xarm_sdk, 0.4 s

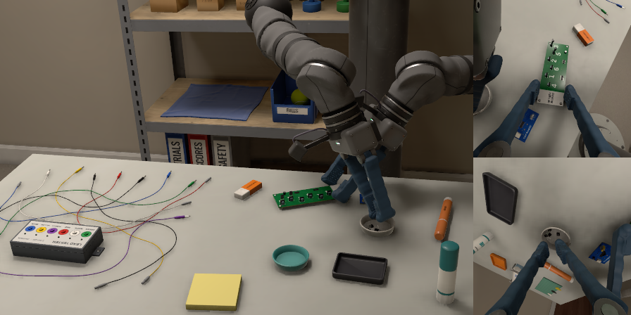R 697 53 37, 16 39 -91, -81 -47 -34, 13. L 590 -35 20, 27 -56 -78, -90 -43 0, 48. Camera 1670 95 644, -85 -26 -46, -25 97 -7
right.set_servo_cartesian([696.9, 53.2, 37.2, -159.3, 14.3, -54.8])
right.set_gripper_position(89)
left.set_servo_cartesian([590.3, -34.6, 19.9, 180.0, -38.7, -64.3])
left.set_gripper_position(326)

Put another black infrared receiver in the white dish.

right.set_servo_cartesian([680.3, 6.7, 60.2, -166.0, 15.1, -57.9])
left.set_servo_cartesian([590.6, -33.8, 8.9, 180.0, -38.1, -64.1])
left.set_gripper_position(263)
